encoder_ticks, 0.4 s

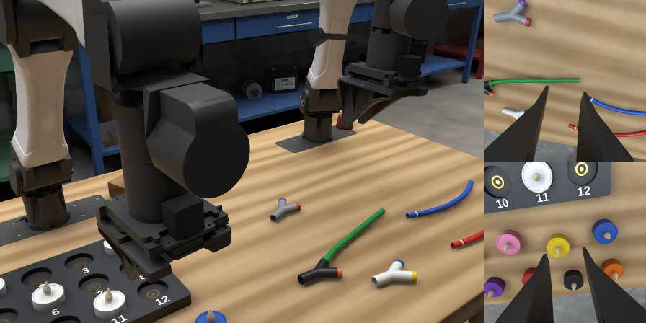R joints 3 26 74 80 89 -1, 401 -279 112, -1 2 -100, -6 100 2, 34. L joints 29 13 81 83 86 28, 308 129 158, 0 -7 -100, 2 100 -7, 33. Camera 795 -439 421, -74 53 -42, 58 81 0
2081,2346,2894,2958,3057,2039,34,2374,2199,2974,2994,3032,2363,33

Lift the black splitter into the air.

2188,2304,2943,2867,2975,1865,34,2351,2231,2942,2940,2911,2167,33
